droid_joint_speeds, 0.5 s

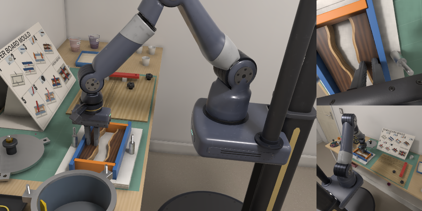R joints -22 50 86 0 44 -67, 500 174 852, 0 0 -100, 100 -2 0, 14. Torso joints 523. Base. Camera 277 1021 1501, 2 -86 -50, -99 -7 8

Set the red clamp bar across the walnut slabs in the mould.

[0.00, -0.10, -0.01, 0.00, 0.11, 0.00, 0.87, 0.000, 0.000, 0.000, 0.000]
